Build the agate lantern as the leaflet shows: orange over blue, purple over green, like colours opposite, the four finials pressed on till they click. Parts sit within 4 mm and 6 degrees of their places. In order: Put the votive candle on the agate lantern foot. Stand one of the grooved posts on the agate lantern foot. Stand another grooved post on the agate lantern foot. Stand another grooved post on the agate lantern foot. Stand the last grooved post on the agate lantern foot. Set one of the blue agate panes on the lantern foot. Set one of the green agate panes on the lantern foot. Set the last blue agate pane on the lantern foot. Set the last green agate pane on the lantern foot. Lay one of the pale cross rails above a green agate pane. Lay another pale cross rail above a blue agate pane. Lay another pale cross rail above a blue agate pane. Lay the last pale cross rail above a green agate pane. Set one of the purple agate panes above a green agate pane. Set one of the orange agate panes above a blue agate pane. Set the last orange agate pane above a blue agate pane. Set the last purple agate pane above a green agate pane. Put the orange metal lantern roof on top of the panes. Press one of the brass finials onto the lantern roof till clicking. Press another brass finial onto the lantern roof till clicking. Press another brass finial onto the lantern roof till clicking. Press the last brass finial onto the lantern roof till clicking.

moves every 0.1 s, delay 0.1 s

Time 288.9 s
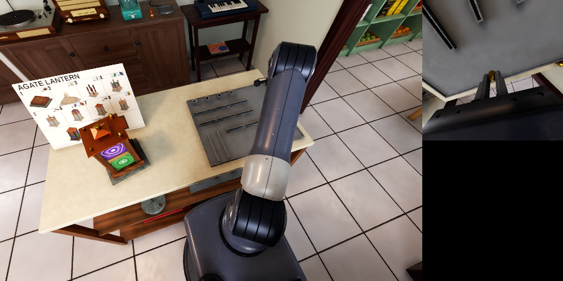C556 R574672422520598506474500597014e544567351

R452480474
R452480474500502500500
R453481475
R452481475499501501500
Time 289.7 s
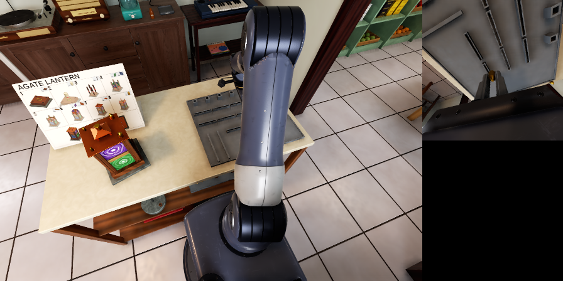C556 R532656400520598505478500598014e522543333

R452482475
R453481475499501501500
R452481475499501501500
R453482475500502501500
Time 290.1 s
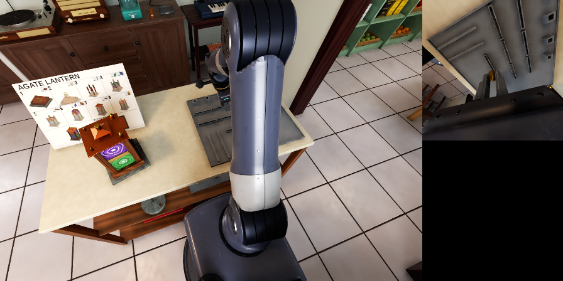C556 R512648389521598504480500598014e513536323

R452481475
R452481475499501501500
R452482475499502500500
R453482476
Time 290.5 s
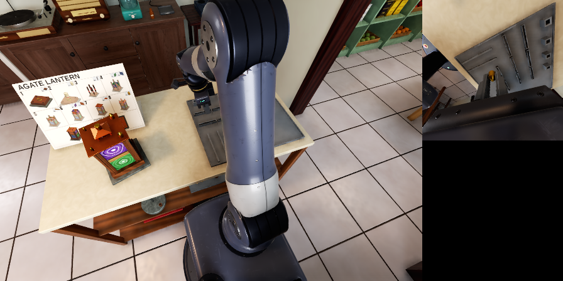C556 R491640378520598504482500598014e507532314

R452482475500501501500
R452482475500502501500
R452482475
R452483475499501501500
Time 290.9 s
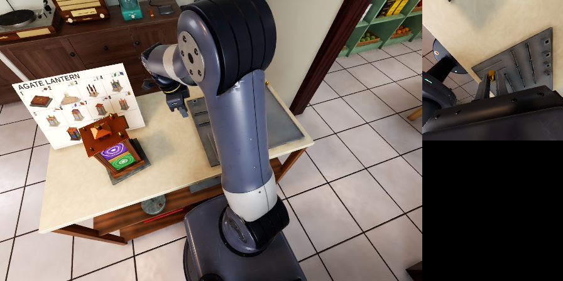C556 R470632368521598504485499599014e501531307

R451484474499502501500
R452484474
R451485474500501500500
R452486474500502500500
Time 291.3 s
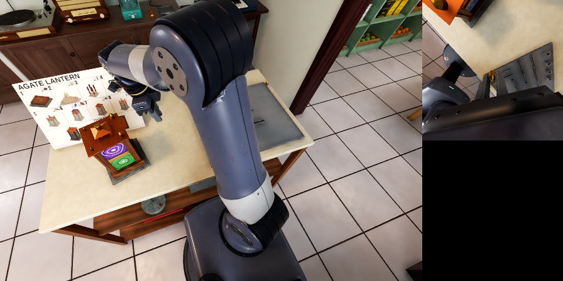C556 R449625356521598503487500599014e494532303

R451487474
R451488474499501501500
R452491475499501501500
R452494474500502501500
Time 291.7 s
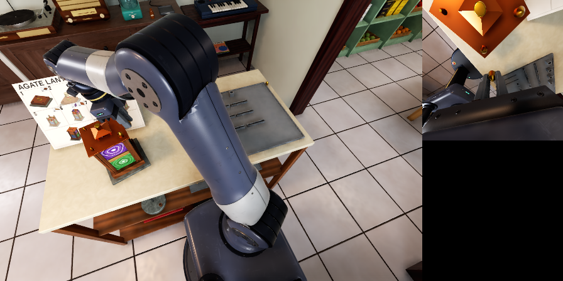C556 R428620345521598502489500599014e484536301

R451498473500502500500
R454504475
R463514481500501501500
R475521486500501501500
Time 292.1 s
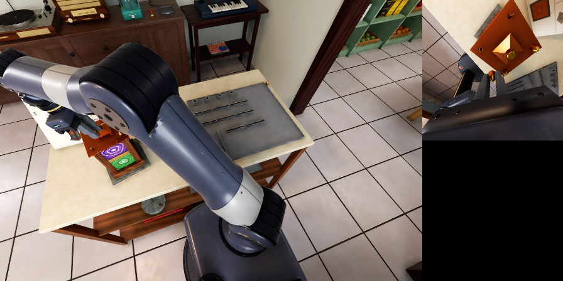C556 R407619334522598502492500600014e470544299

R487519492
R496513497
R501507500
hold
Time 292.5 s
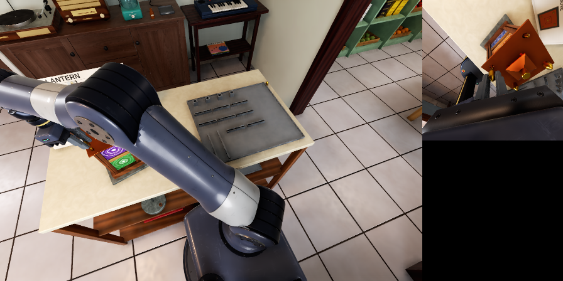C556 R399627330521598502493500600014e464549299

hold
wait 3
R502499500
R503500500
hold
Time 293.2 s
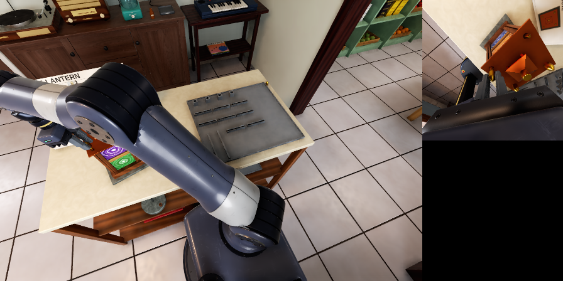C556 R400628330521598502492500600014e464549299

hold
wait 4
R500503500
R500506500
R500507500
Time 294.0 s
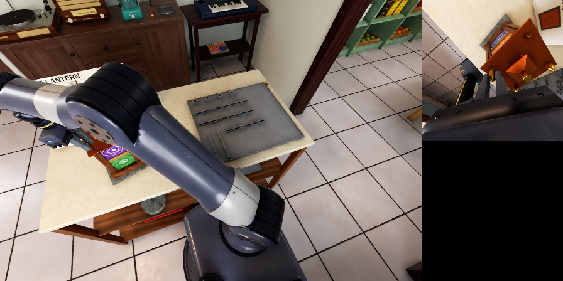C556 R399629330521598502493500600014e464549299

R501506500
R501507500
R501508500
R501508500
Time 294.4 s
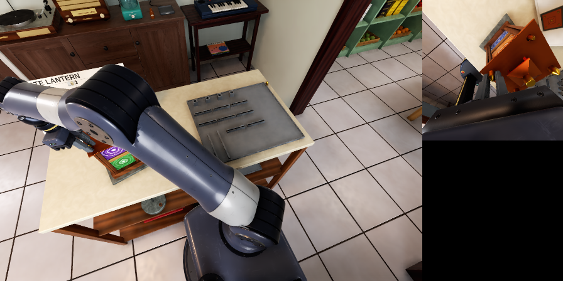C556 R399632330521598502492500600014e463550300

R501507499
hold
hold
R502505500
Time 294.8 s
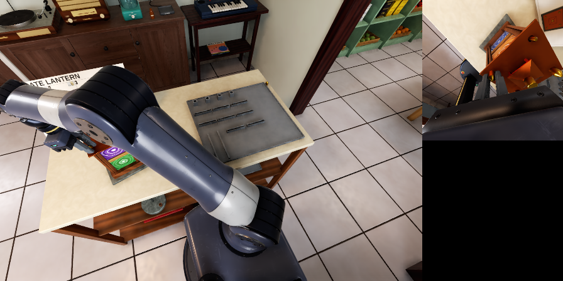C556 R399634330521598502493499600014e462551300

hold
R502504500
R502501500
R502498500
R502497500
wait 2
